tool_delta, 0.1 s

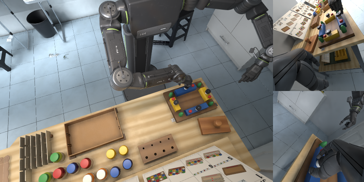R 287 805 442, 0 100 -1, 97 0 23, 16, tips 16 20 104, 12 61 106, 5 37 62, -8 33 55, -18 33 49. L 640 770 458, 0 100 0, 65 0 76, 26, tips 13 -12 105, 13 -65 105, 5 -37 62, -8 -33 55, -18 -33 50. Base. Camera 845, -1 90 44, 100 1 0

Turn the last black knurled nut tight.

R479509500500501500502t497499500i500499500m500500500r500500500l500500500 L501500500t500501500m500500500r500500500l500500500 B500500500
